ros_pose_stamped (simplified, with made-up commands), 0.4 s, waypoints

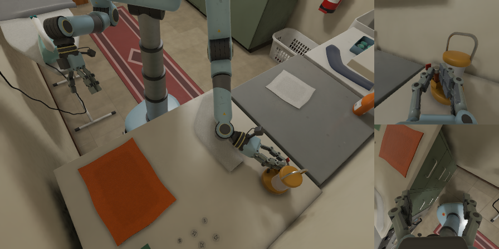R 422 -152 981, 46 30 -84, -13 -91 -40, 104. L 555 617 961, 34 94 -6, 94 -34 5, 13. Camera 872 282 1602, -53 -2 -85, -17 98 8
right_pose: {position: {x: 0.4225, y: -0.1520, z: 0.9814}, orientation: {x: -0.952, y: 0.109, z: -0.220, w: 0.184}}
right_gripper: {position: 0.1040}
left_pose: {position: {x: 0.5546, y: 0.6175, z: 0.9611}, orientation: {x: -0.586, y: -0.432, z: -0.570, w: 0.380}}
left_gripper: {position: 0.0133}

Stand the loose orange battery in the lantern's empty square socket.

right_pose: {position: {x: 0.4224, y: -0.1521, z: 0.9814}, orientation: {x: -0.952, y: 0.109, z: -0.219, w: 0.184}}
left_pose: {position: {x: 0.5560, y: 0.6183, z: 0.9549}, orientation: {x: -0.606, y: -0.435, z: -0.551, w: 0.375}}
left_gripper: {position: 0.0001}
